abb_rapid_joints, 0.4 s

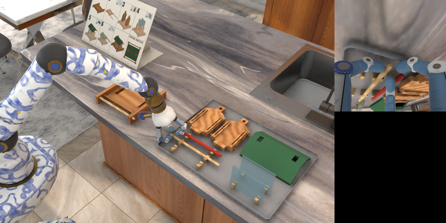R joints 30 35 -1 93 -10 32 -20, 550 -329 938, 24 -27 -93, 97 -2 26, 24, tips 0 -20 133, 17 10 133, -17 10 133. Torso joints 530. Base. Camera -200 -955 1941, 56 49 -67, 66 -75 0
MoveAbsJ [30.3,35.5,-1.4,92.8,-10.1,31.6,-20.3], vmax, fine, tool0;
g_MoveTo 23.6;
Set_thumb [0.0,-19.8,133.0];
Set_index [17.0,9.8,132.7];
Set_middle [-17.1,10.1,132.9];
Set_torso [530.0];
Set_base [0.0,0.0,0.0];

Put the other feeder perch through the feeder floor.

MoveAbsJ [30.3,35.5,-1.4,93.0,-10.2,31.2,-20.3], vmax, fine, tool0;
g_MoveTo 16.9;
Set_thumb [0.0,-15.3,133.0];
Set_index [13.5,7.8,132.7];
Set_middle [-13.1,7.6,132.9];
